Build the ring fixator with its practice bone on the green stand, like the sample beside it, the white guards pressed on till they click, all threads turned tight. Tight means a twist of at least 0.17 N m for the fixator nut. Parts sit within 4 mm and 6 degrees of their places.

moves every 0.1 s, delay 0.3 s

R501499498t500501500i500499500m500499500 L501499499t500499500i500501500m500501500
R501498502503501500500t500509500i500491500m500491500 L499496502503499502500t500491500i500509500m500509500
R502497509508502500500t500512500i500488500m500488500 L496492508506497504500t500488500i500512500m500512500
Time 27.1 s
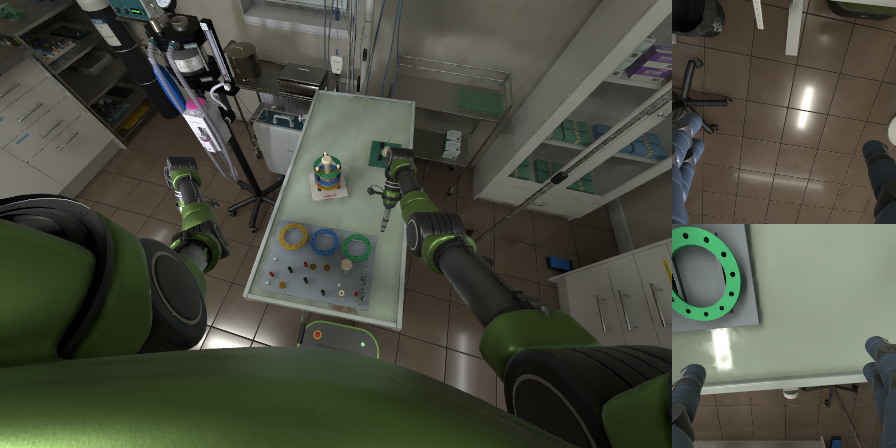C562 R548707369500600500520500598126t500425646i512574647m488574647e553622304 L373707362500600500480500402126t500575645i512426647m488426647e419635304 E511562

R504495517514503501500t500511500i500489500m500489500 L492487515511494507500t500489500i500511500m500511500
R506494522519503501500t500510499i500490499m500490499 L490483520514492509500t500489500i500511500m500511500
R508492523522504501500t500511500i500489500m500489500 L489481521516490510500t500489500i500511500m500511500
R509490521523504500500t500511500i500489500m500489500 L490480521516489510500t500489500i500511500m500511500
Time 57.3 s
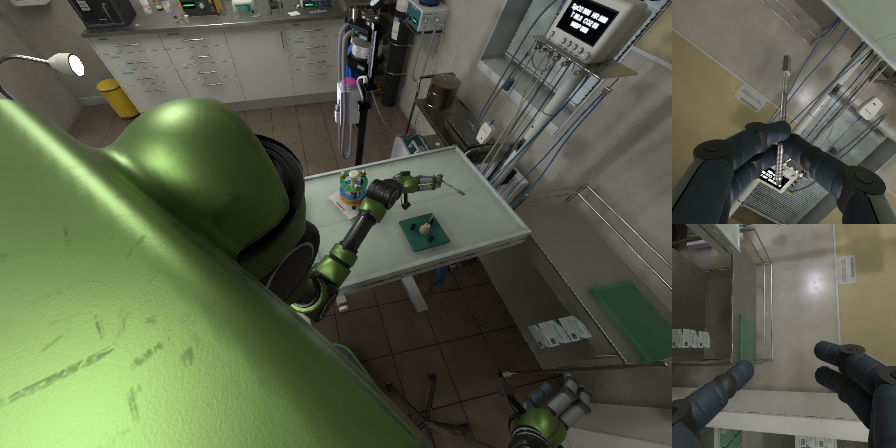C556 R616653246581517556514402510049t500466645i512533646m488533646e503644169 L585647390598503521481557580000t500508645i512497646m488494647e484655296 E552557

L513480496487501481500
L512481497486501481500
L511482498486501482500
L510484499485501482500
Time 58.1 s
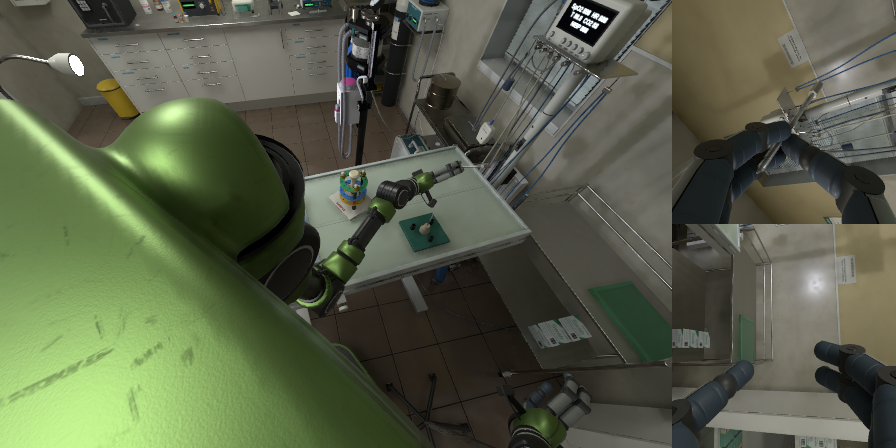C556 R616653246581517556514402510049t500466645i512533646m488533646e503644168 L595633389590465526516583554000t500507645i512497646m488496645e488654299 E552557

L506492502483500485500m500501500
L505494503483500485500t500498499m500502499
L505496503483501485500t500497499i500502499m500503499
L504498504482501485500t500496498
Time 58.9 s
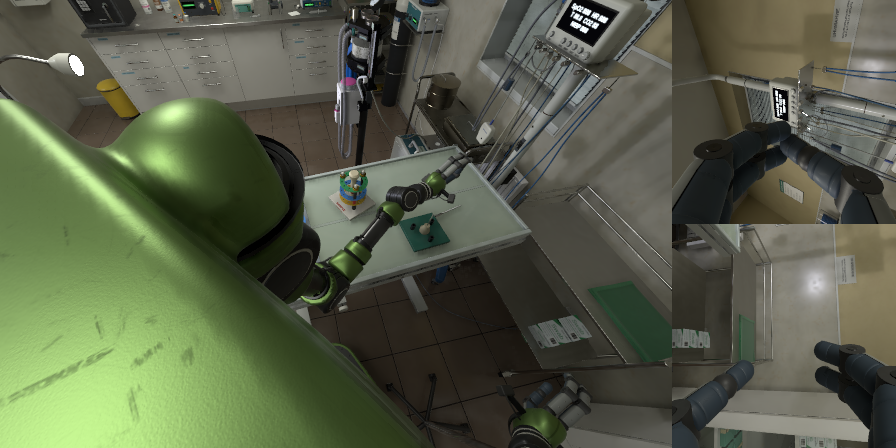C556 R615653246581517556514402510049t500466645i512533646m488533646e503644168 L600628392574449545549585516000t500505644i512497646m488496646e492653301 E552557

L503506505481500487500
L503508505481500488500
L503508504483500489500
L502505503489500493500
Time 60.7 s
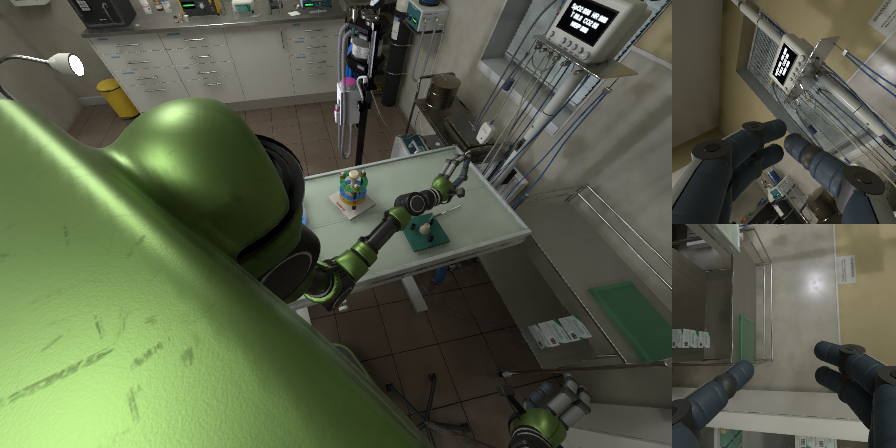C556 R615653246581517556514402510049t500466645i512533646m488533646e503644168 L602632395560453564570570485021t500520650i512481651m488482651e494652302 E552557

Lt500520494i500481495m500479495
Li500487496
Lm500495498
R495500504500498500500 L501501504498501500500t500494499i500505498m500507499
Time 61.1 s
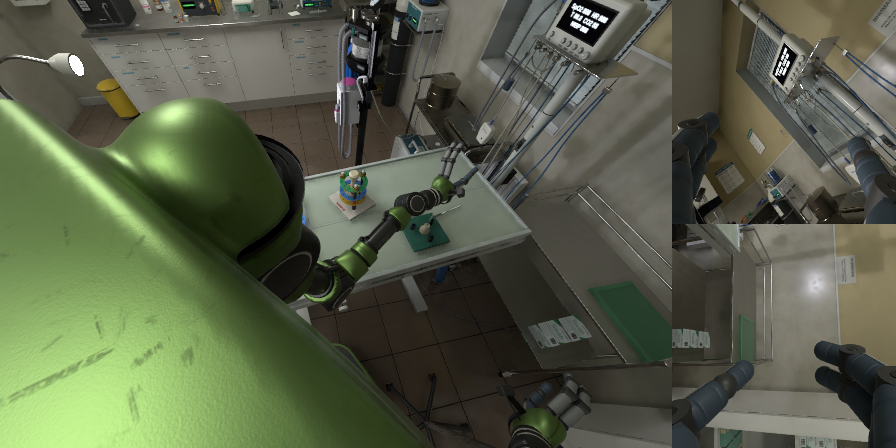C556 R615653246581517556514402510049t500466645i512533646m488533646e503644168 L602632395560453564570570485119t500569648i512435650m488431649e494652302 E552557

R487500514500494500500 L504504512493502501500t500489499i500511499m500511499
R477500525500489500500 L507508523488503502500t500489499m500510499
R468499535500484500500 L509512531483503503500t500490499i500510499m500510499
R461499539500482500500 L509514535480503504500t500488500i500511500m500511500
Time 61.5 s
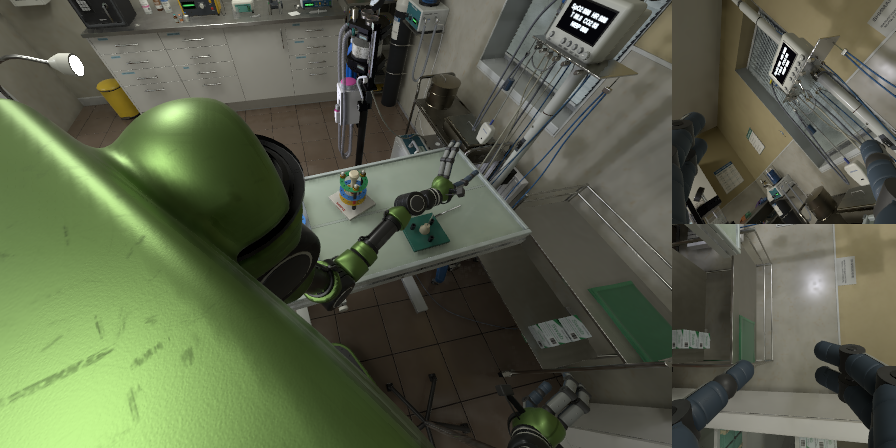C556 R614653247580517558514402510049t500466645i512533646m488533646e504644167 L603633397561455565570569483118t500569646i512434647m488434647e495651303 E552557

R456499540500481500500 L507515537478503505500t500487500i500512500m500512500
R453500537500481500500 L504514535478503506500t500487500i500512500m500512500
R453500533500481500500 L501514534478502506500t500488497i500512497m500512497
R458500526500483500500 L499513532479501506500t500488491i500512492m500512492
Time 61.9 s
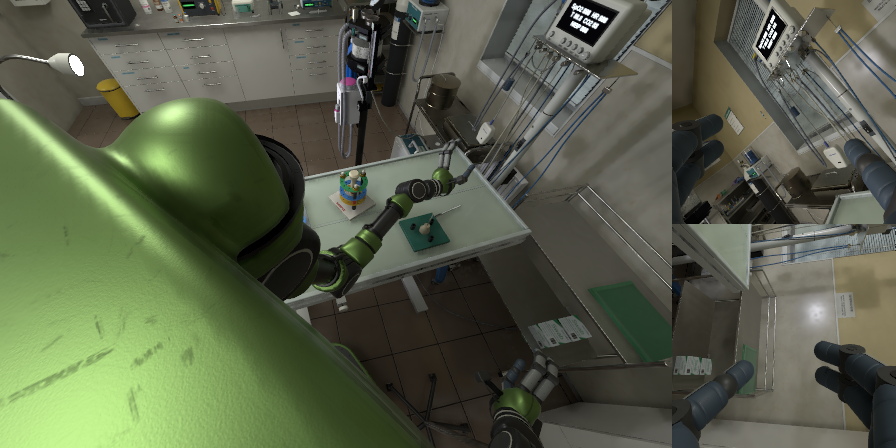C556 R602653261567518572512402513049t500466645i512533646m488533646e510644160 L606638409565473571566567465092t500555645i512447647m488446647e500648311 E552557

R466500520500486500500 L496513532479500506500t500487486i500513487m500513487
R477500512500491500500 L493512530479499507500t500488487i500512487m500512487
R488499506501495500500 L490511529478498507500t500488491i500511491m500511491
R495499501 L488510526479498507500t500489496i500510496m500511496
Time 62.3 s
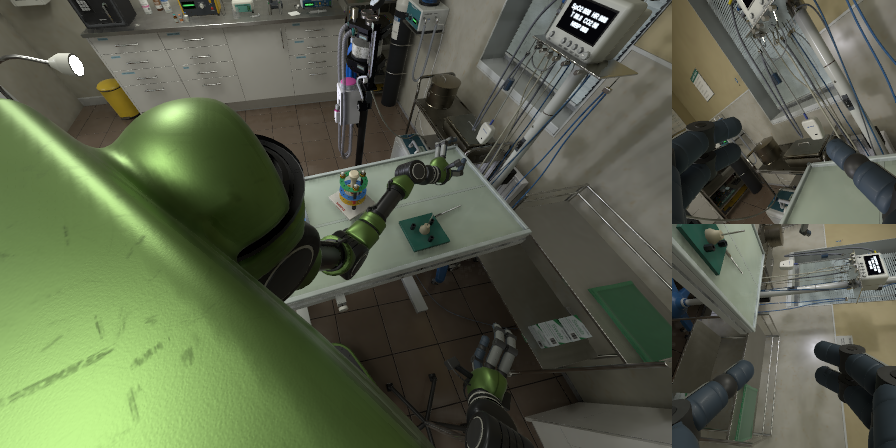C556 R587653272551518584509402515049t500466645i512533646m488533646e518644154 L607644421568496573560560447060t500539638i512462640m488462640e505642321 E552557

L486509524479497507500t500490499i500509499m500510499
L483508522479497508500t500491500i500509500m500509500
L480507521479496509500t500493497i500506498m500505498
L478506519480496509500t500497500i500503500m500503500
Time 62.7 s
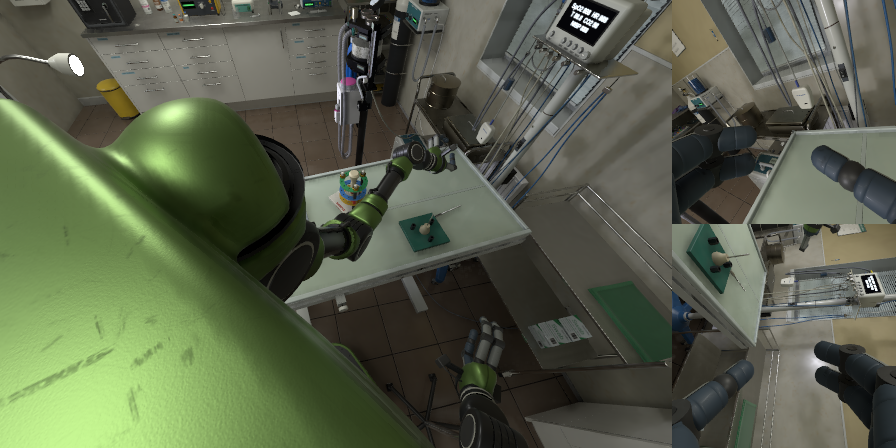C556 R583653273547517587508401515049t500466645i512533646m488533646e519644153 L603648431565521573557549435034t500526629i512475631m488475631e507635331 E552557

L476505517480495509500t500495498i500504498m500504498
L474503514480495509500t500486492i500511495m500511495
L472501513480494509500t500499500i500501500m500501500
L470500511481494510500t500491495i500508497m500508497
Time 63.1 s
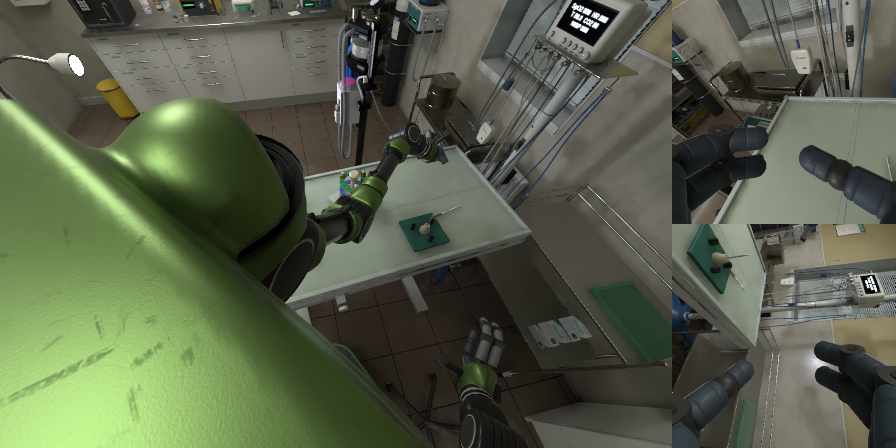C556 R583653273547517587508401515049t500466645i512533646m488533646e519644153 L596652438558545568556538426022t500519629i512481630m488481630e509628340 E552557

L468498509482493510500t500506505i500497503m500497503
L467496507482493510500
L465494505482492510500
L464493504481492510500
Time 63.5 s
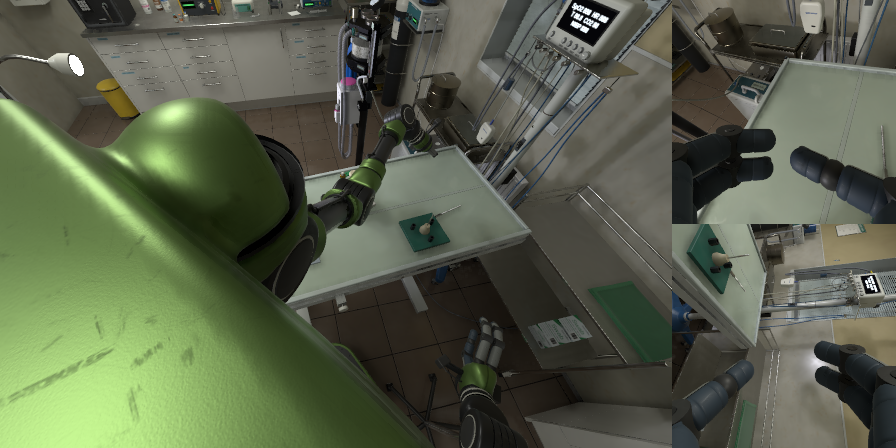C556 R583653273547517587508401515049t500466645i512533646m488533646e519644152 L585653443547566558558527423007t500511625i512487628m488487628e508620347 E552557

L463491502482492511500
L461489501482492511500
L460487498483492512500
L460486497483491511500
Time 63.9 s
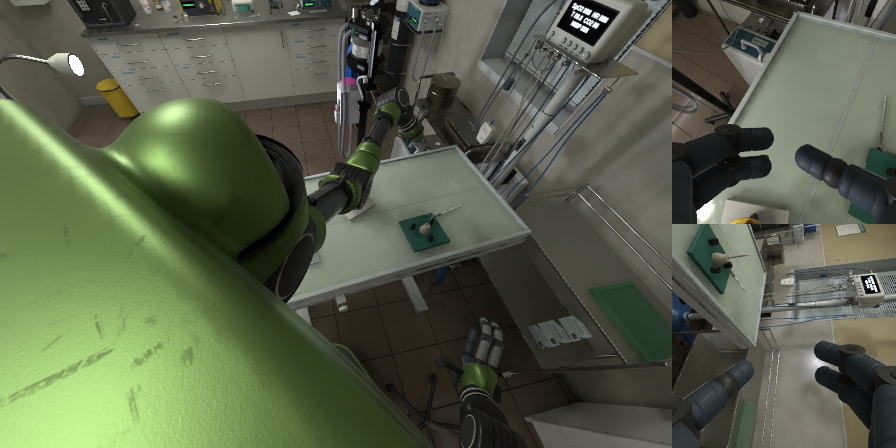C556 R583653273547517587508401515049t500466645i512533646m488533646e519644152 L572652444533583545562517424016t500517629i512484630m488484630e507612354 E552557

L461484495484492511500
L464485495486492510500
L471487495489494508500
L481491496492496506500
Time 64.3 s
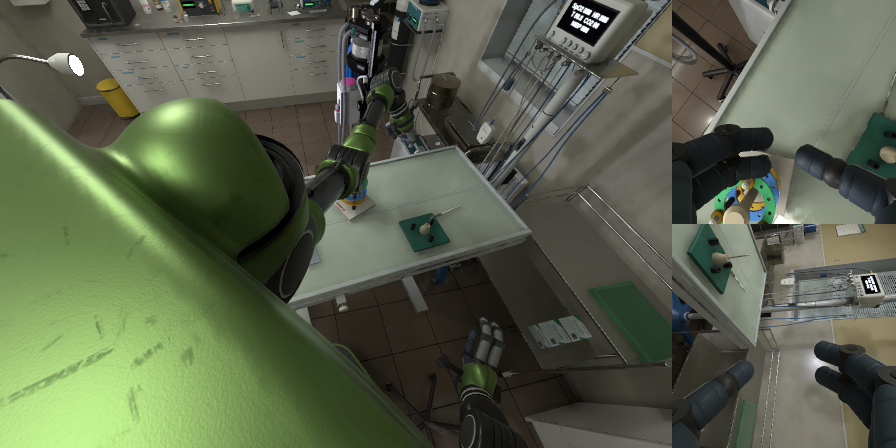C556 R583653273547517587508401515049t500466645i512533646m488533646e519644152 L560648444519593532567511427016t500517629i512484630m488484630e506606359 E552557

hold
hold
hold
hold
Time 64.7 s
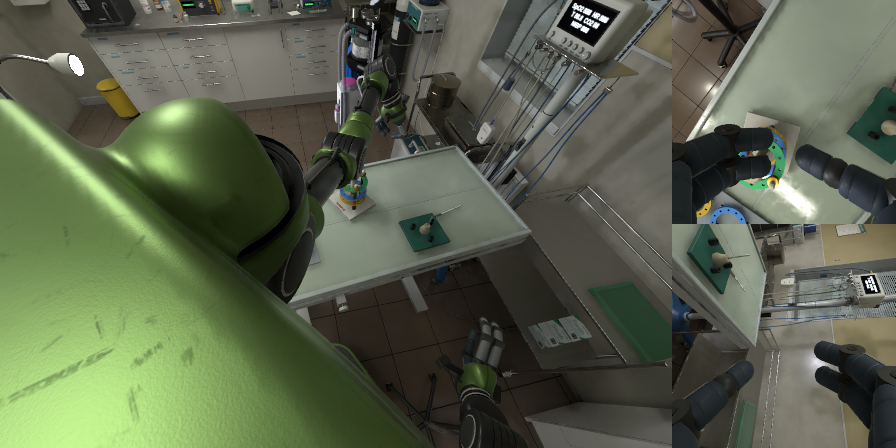C556 R584653273547517587508401515049t500466645i512533646m488533646e519644152 L550645443508598520571508430016t500517629i512484630m488484630e504599363 E552557

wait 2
L499498497
L499497496
hold
L500498497
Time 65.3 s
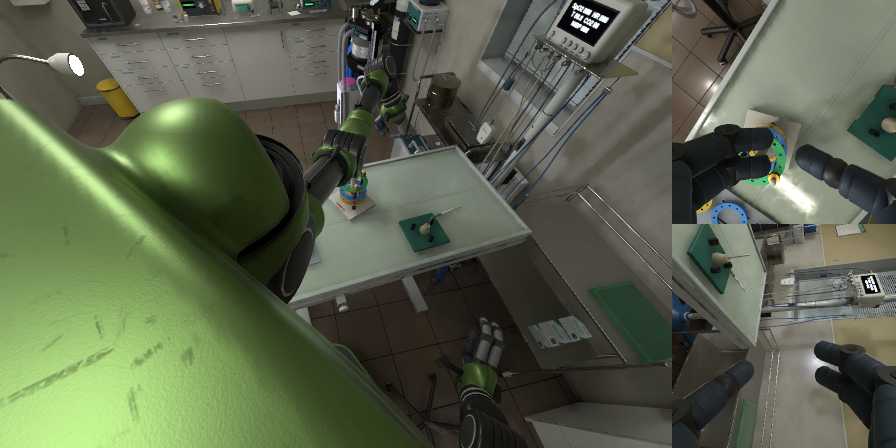C556 R583653273547517587508401515049t500466645i512533646m488533646e519644152 L550645443507598519571508430016t500517629i512484630m488484630e504598363 E552557

hold
hold
B501500496
B504500484
B507500466
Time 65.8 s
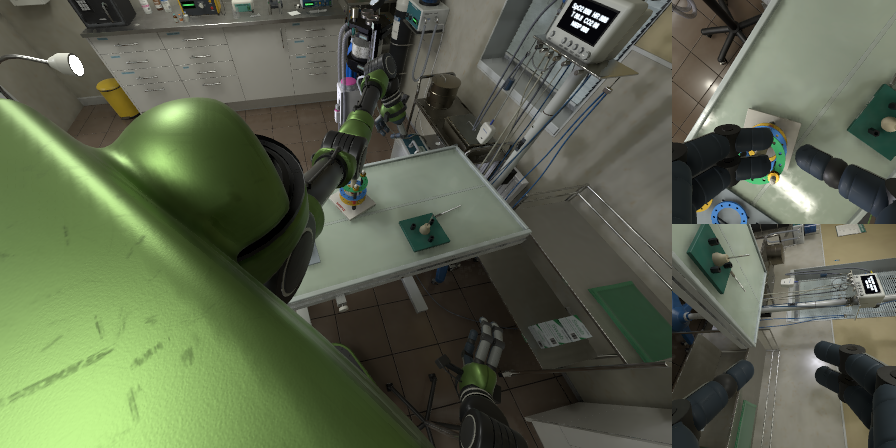C556 R583653273547517587508401515049t500466645i512533646m488533646e519644152 L550644442507598519571508430016t500517629i512484630m488484630e504599363 E552557

B511500450
B514500439
B515501433
R501500499 B515501433
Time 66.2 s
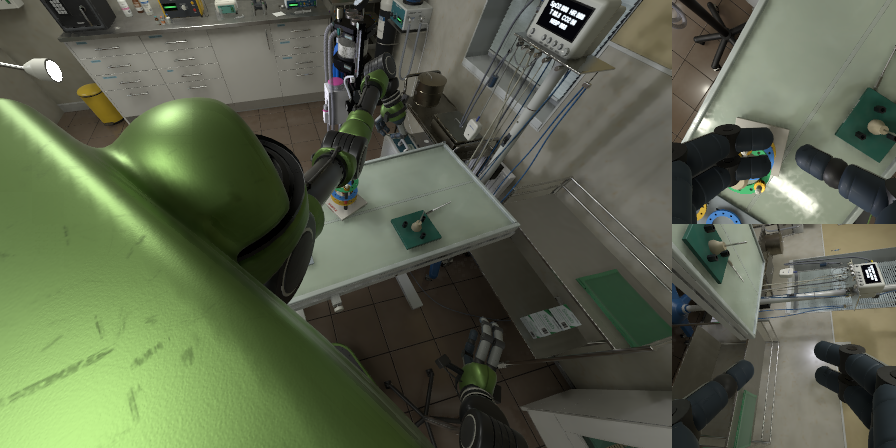C556 R584653273547517587508401515049t500466645i512533646m488533646e521644153 L551644442508598519571508430016t500517629i512484630m488484630e502599363 E552557

B513500439
B511500450
B507500465
B504500483
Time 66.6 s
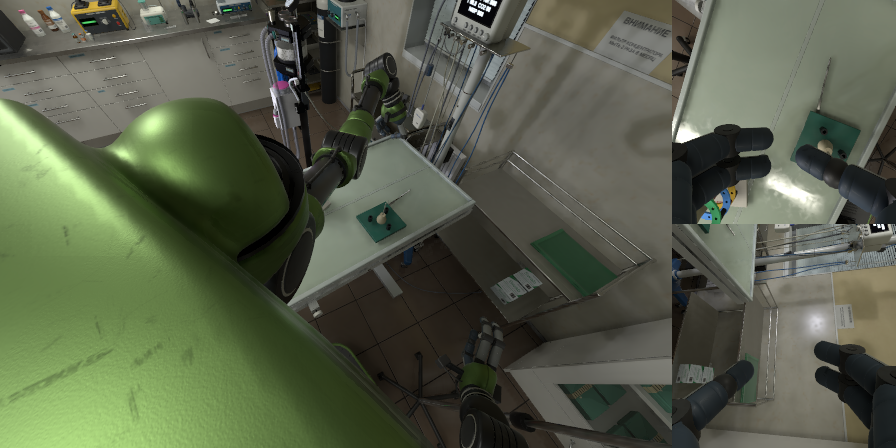C557 R583653273547517587509402515049t500466645i512533646m488533646e519644152 L550644442507598519571509430016t500517629i512484630m488484630e503599362 E552557

hold
hold
hold
hold
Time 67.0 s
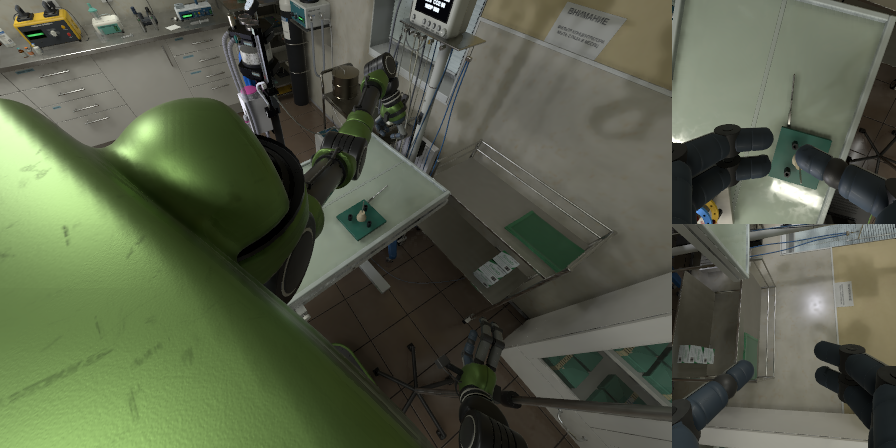C556 R583653273547517587508401515049t500466645i512533646m488533646e519644152 L549644442507598519571509431016t500517629i512484630m488484630e503599363 E552557

hold
hold
hold
hold
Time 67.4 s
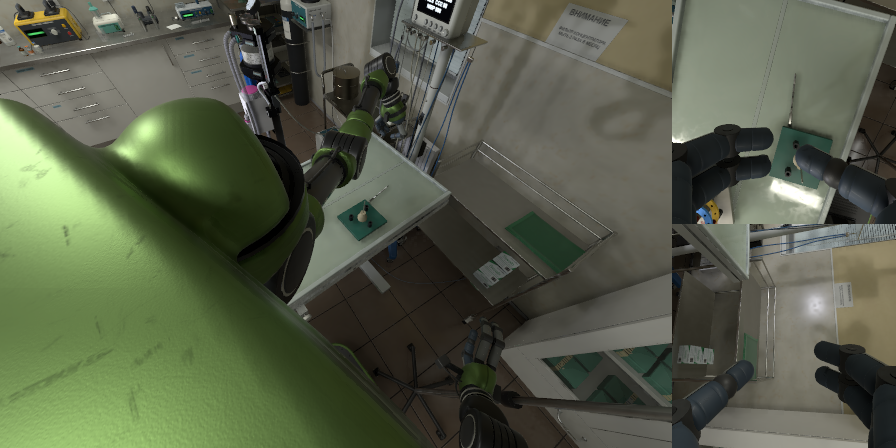C556 R584653273547517587508401515049t500466645i512533646m488533646e519644152 L550644442507598519571508430016t500517629i512484630m488484630e504599363 E552557

hold
hold
R500503499e500504502 L500502498e501501500
R500507499e500508502 L500506498e501506500
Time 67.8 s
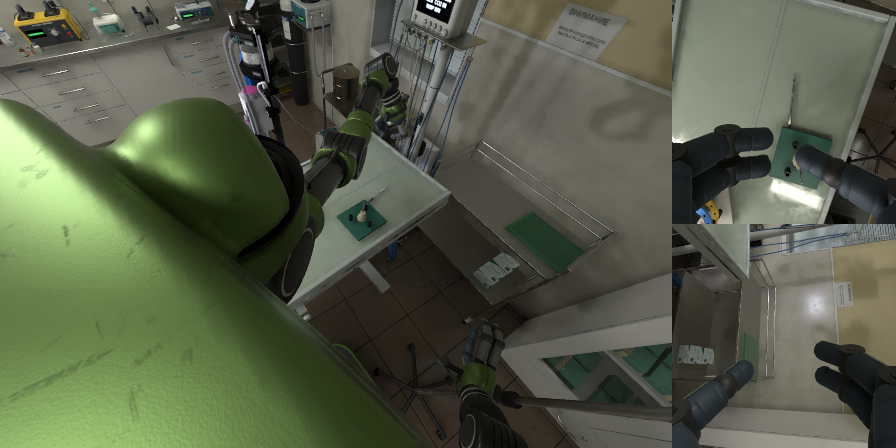C556 R583653273547517587508401515049t500466645i512533646m488533646e519644152 L550644442507598519571509430016t500517629i512484630m488484630e504599363 E552557

R500513498e500514501 L500512498e501512500
R500517498e500519501 L500516498e501517501
R500522498e500523501 L500521498e501521501
R500526499e500525501 L500525498e501523500
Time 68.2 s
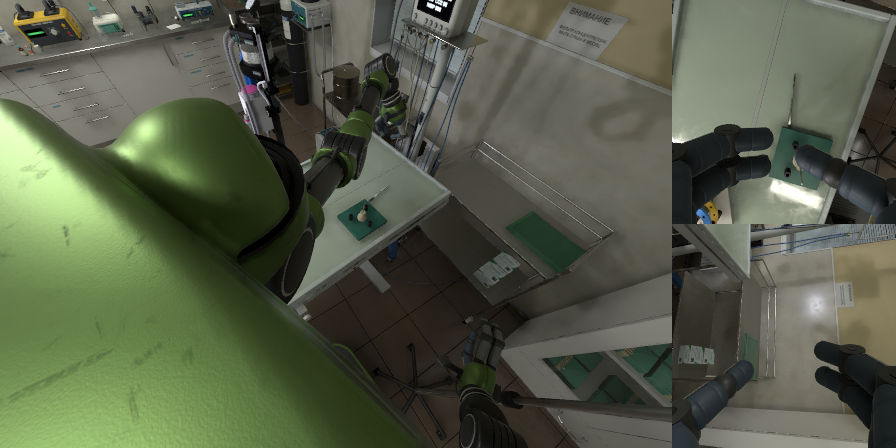C556 R584653273547517587508401515049t500466645i512533646m488533646e519643153 L550644442507598519571508430016t500517629i512484630m488484630e504598363 E552557

R500531499e500525500 L500529498e500525500
R500529498e500525500 L500528498e500525500
R499527498e500525500 L500526498e500525500
R499525498e500526501 L500524499e500524501
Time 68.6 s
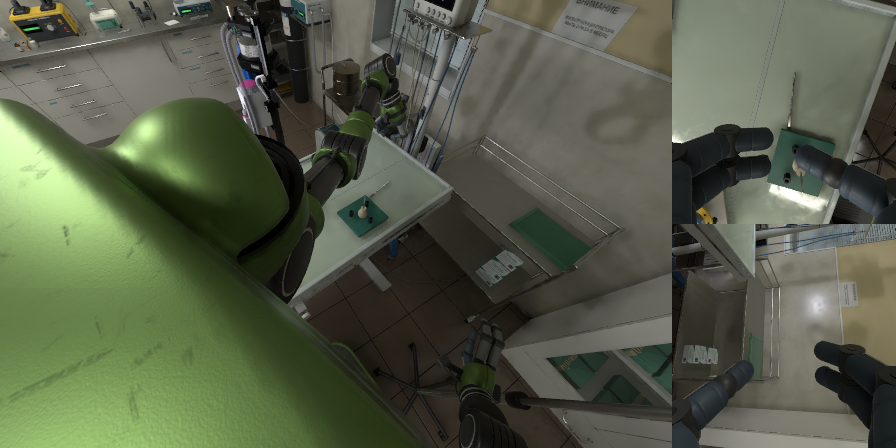C556 R584654273547517587508401515049t500466645i512533646m488533646e519644152 L550645442507598519571508430016t500517629i512484630m488484630e504599363 E552557

R499525499e500527501 L499524499e500524501
R500525499e500527502 L499524499e500524501
R500524499e500526502 L499523498e500524500
R500523498e500525501 L500522498e501524500
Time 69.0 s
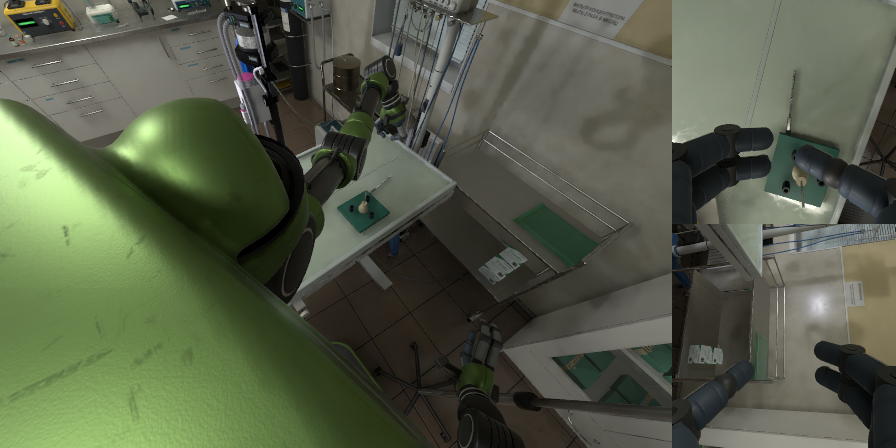C556 R584655273547517587508401515049t500466645i512533646m488533646e519644152 L550646442507598519571508430016t500517629i512484630m488484630e504599363 E552557

R500524498e500525501 L500524498e501524500
R500524498e500526501 L500524498e501524500
R500526499e500526501 L500525498e501524500
R500525499e500526501 L500524498e501524500
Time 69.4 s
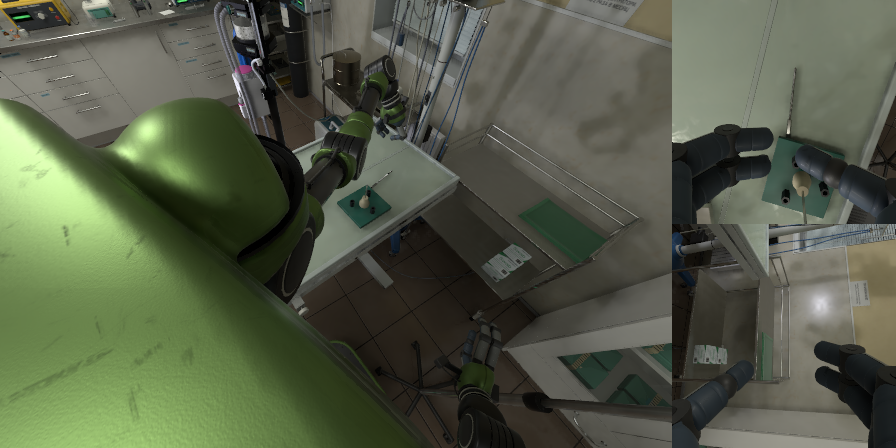C556 R584655273547517587508401515049t500466645i512533646m488533646e519644152 L550646442507598519571508430016t500517629i512484630m488484630e504599363 E552557

R500525499e500526501 L500523498e501523501
R499523498e500526501 L500522498e501523501
R499524498e500526501 L500523499e500524501
R499526498e500527501 L499524499e500525500
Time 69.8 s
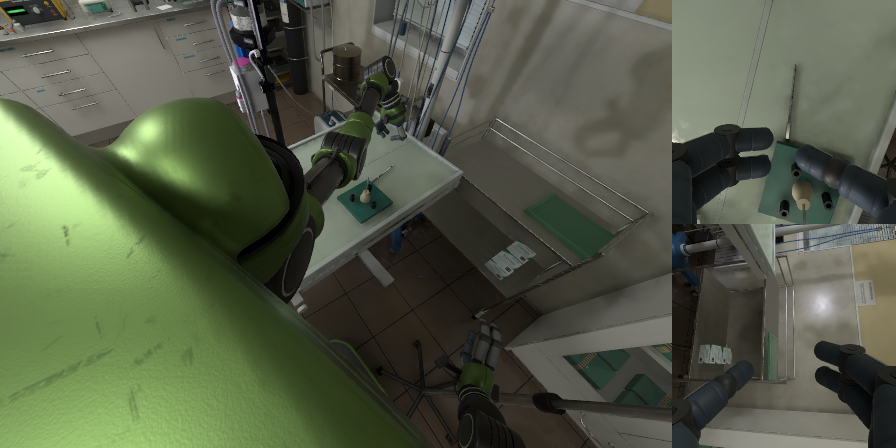C556 R584655273547517587508401515049t500466645i512533646m488533646e519644152 L550646442507598519571508430016t500517629i512484630m488484630e504599363 E552557

R500527499e500527501 L499526498e500526500
R500525499e500527502 L499524498e500525500
R500525499e500526501 L500525498e501524500
R500525499e500526501 L500524499e501524501
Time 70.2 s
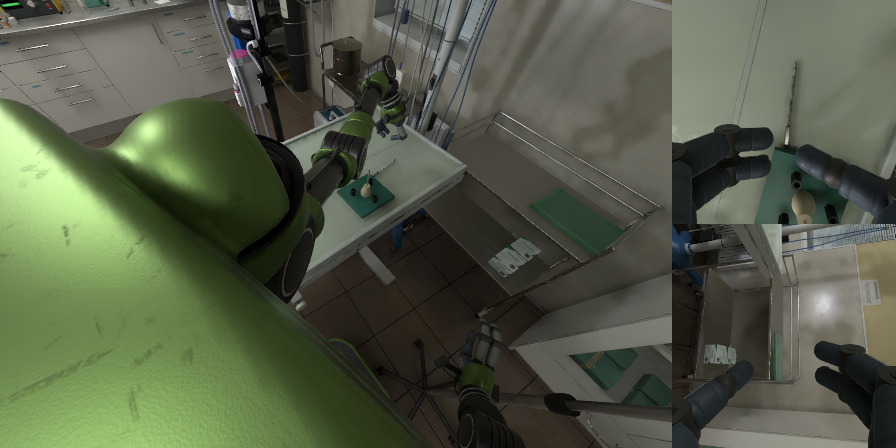C556 R584655273547517587508401515049t500466645i512533646m488533646e519644152 L550646442507598519571508430016t500517629i512484630m488484630e504599363 E552557

R500524499e500526501 L500523498e501524501
R500524499e500526501 L500523498e501524500
R500523499e500525501 L500522498e501524500
R500524498e500525501 L500523499e501523500
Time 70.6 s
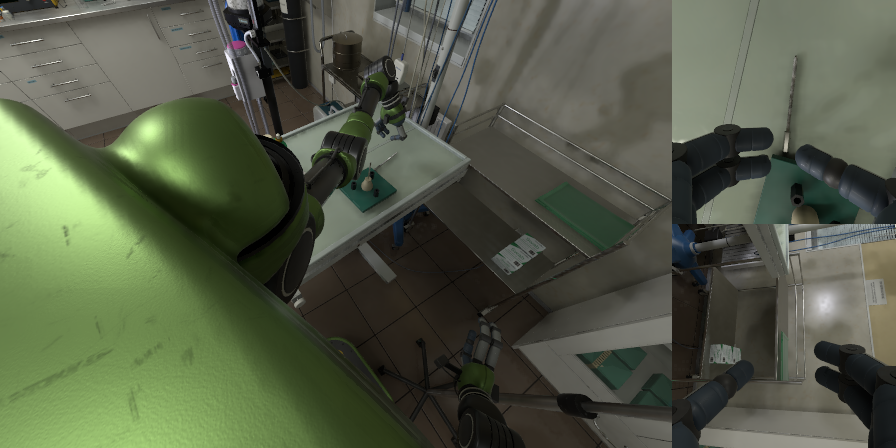C556 R584655273547517587508401515049t500466645i512533646m488533646e519644152 L550646442507598519571508430016t500517629i512484630m488484630e504599363 E552557

R500525498e500526501 L500524499e500524501
R499524498e500527501 L500523499e500524501
R499521499e501528502 L499520498e500525501
R499516499e501524502 L499515498e500521501
